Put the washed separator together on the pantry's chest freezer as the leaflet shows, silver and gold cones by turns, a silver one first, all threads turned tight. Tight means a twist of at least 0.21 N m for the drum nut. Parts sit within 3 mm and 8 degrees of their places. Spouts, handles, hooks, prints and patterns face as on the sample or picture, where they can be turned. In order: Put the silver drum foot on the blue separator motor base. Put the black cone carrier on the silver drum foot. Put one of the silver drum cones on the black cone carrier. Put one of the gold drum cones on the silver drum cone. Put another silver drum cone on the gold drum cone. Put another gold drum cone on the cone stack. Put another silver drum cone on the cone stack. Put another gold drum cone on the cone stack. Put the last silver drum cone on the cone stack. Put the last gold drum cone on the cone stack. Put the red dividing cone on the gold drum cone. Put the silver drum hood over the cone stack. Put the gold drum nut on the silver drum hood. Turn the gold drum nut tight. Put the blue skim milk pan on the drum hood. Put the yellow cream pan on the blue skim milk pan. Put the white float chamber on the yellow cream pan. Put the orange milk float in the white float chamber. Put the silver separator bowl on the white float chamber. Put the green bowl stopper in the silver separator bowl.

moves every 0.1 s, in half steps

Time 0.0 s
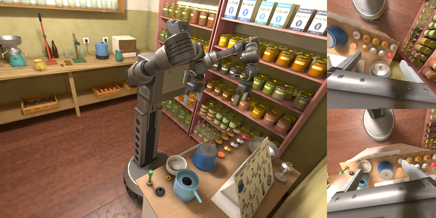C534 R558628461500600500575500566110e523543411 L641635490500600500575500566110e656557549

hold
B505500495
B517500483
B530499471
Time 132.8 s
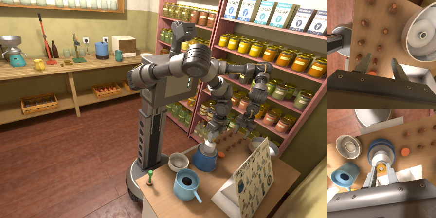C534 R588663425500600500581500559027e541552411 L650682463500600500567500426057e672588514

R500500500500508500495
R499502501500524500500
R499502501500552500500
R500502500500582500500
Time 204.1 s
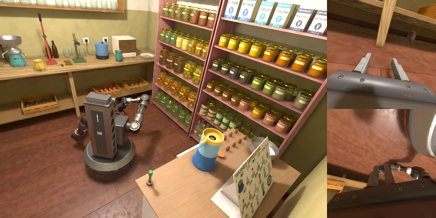C534 R387835686456588515490512401016e477759678 L246913747450514585586500551057e282876632

B544497432
B540497439
L499500499 B533498450
B525499462
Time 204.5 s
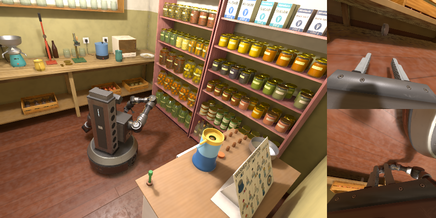C534 R410835702460588523471512405016e497759677 L283913788467514593594500534057e297876668

R497498500 L497500497 B517499476
B508499488
R497500500 L496498498 B506499498
R499500499500498500500 B511499505
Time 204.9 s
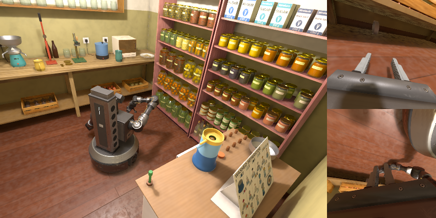C534 R416835706461588525467512406016e502759678 L292913797471514595595500530057e302876677

B522500509
B532500515
B542500519
B550501522
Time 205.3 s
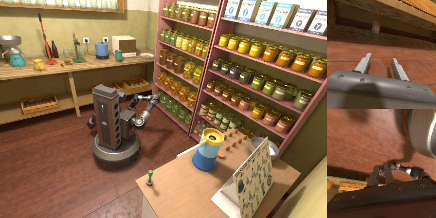C534 R417835718460588524471512405016e505759693 L291913806468514594595500533057e304876686

R499500501 L499502499 B556501525
R499500501 B561501526
B566501527
B568502530
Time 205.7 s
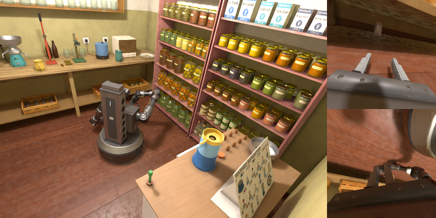C534 R418835744458588520478512403016e507759725 L286913822461514591592500539057e307876703

B569502530
B568502528
L500498500 B565502526
B561502525
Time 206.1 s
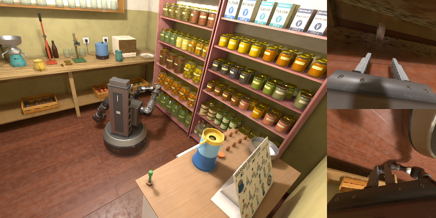C534 R416835773456588517486512402016e507759762 L278913839453514587588500547057e310876722

B556502522
B549501519
B541501516
L501498501 B533501513
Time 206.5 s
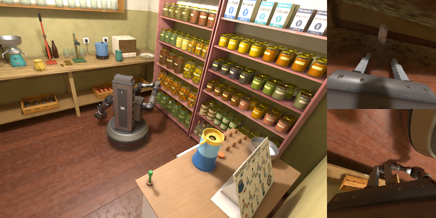C534 R414835794455588514492512401016e505760788 L272913852448514584585500552057e310876737

B523501509
B512501503
R501498499
hold
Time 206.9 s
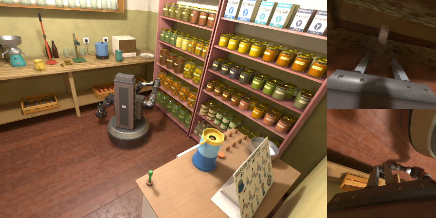C534 R413835800455588513494512401016e504760796 L270913855447514583584500554057e311876742

hold
hold
hold
B503500501
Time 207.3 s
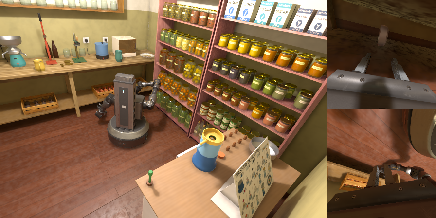C534 R413835800455588513494512401016e504759796 L270913856447514584584500554057e311876742

B514500505
B530500511
B544501516
B552501518
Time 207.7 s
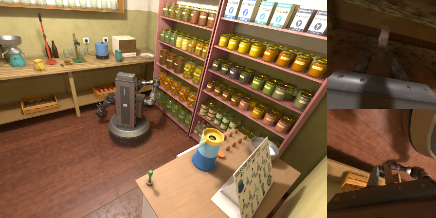C534 R411835811455588512497512401016e502759810 L266913862444514582582500557057e310876749

B555501519
B552501517
B543500515
B530500510
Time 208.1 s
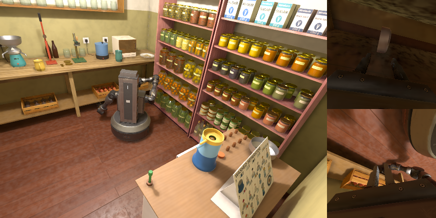C534 R407835832454588509503512401016e498759836 L259914875440514579579500561057e310876765

B514500506
hold
hold
hold
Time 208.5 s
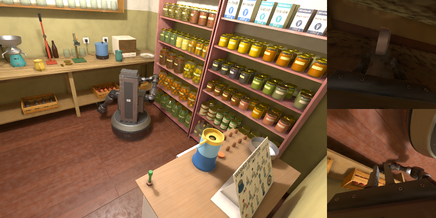C534 R406835835454588509503512401016e497759840 L258913877439514578579500562057e310876768

hold
hold
hold
hold
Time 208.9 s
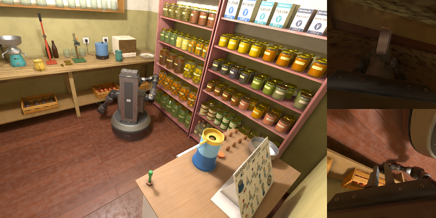C534 R406835835454588509504512401016e497759840 L258913877439514578579500562057e310876767

L489500512
L480502526500502500500
L471504537500504500500
L470504538
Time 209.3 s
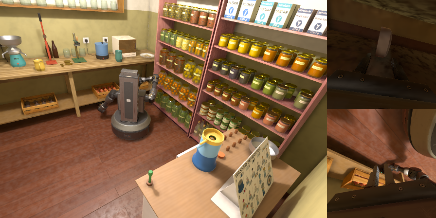C534 R406835835454588509504512401016e497759840 L254914882440513579580500560057e309875773

L471502537
L474502534
L477500529
L480500526
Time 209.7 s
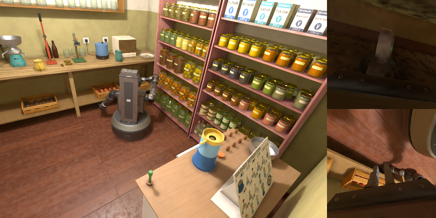C534 R406835835454588509504512401016e497759840 L249914889440513579580500560057e310872783

L483500523
L485500522
L491500514
hold
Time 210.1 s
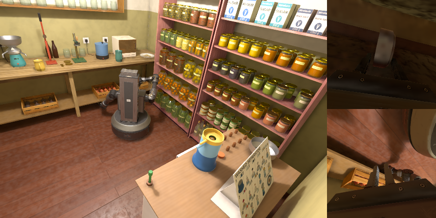C534 R406835835454588509504512401016e497759840 L246915892440514579580500560057e311870791

hold
L500498500500502500492
hold
L500500500500500500492
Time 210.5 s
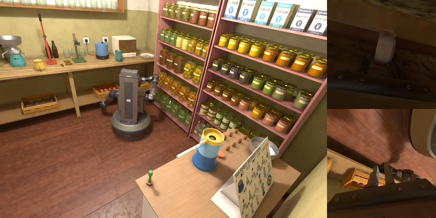C534 R406835835454588509504512401016e497759840 L246914892441514580580500560045e311870791

L500500500500500500492
L500500500500500500492
L500498500500500500492
hold
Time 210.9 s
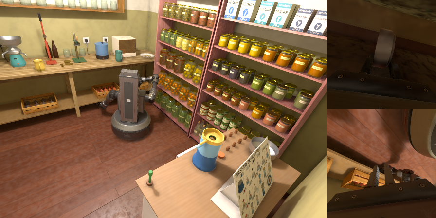C534 R406835835454588509504512401016e497759840 L246915892441514579580500560040e311870791

L500498500500500500492
hold
L502494496
L508492490
L517494477
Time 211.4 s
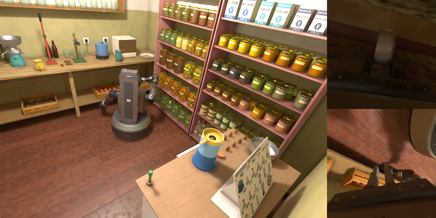C534 R406835835454588509504512401016e497759840 L247914892441514579580500560040e310870788

L527496465
L535498452
L538498449
L535500452
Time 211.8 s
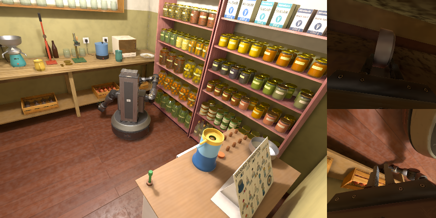C534 R406835835454588509504512401016e497759840 L253913883441514579580500560040e308874774

L529498460
L517498477
hold
hold
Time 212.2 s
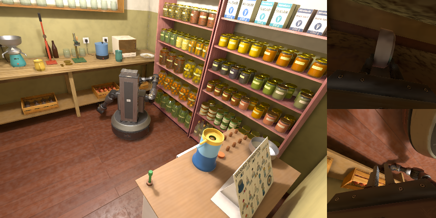C534 R406835835454588509504512401016e497759840 L257913877441514579580500560040e308875768

hold
B498500499
B493500498
B484500496
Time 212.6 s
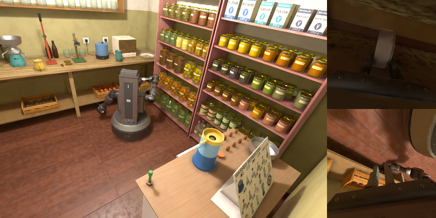C534 R406835833454588509503512401016e497759838 L258913876441514580580500559040e308875767

B476500495
B468500493
B460500491
B453501489
